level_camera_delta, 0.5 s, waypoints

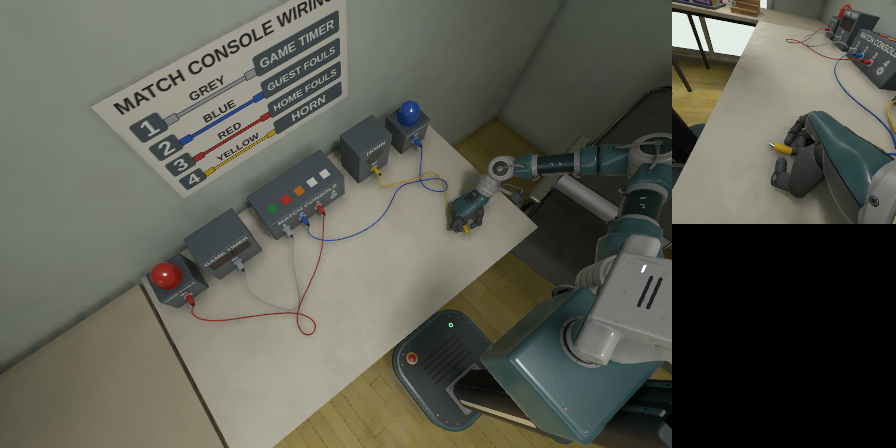R 370 1045 399, 13 90 -41, -96 1 -29, 12, tips 18 28 107, 17 66 108, 7 43 74, -10 40 66, -21 39 60. Base. Camera 1042, -4 92 38, 100 4 0

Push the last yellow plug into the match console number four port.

R500502500500500500491t500505500i501491500m500500499r500500499l500500500 B500500500
